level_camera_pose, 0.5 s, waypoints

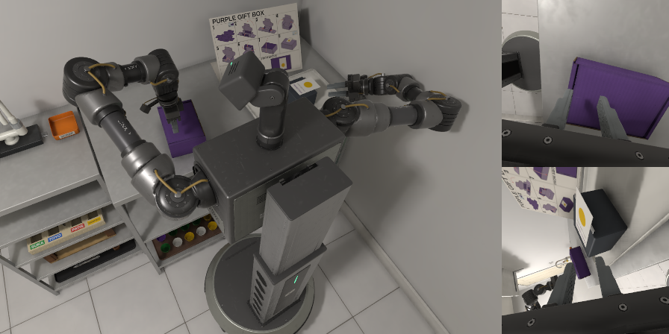R 363 971 1084, -93 32 19, 32 95 -6, 31. L -261 943 846, 0 100 0, -37 0 93, 38. Base. Camera 1091, 2 82 57, 100 -3 0
R591743521407532519532595494031 L435736461500600500463500593038 B500500500

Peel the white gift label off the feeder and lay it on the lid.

R587751532
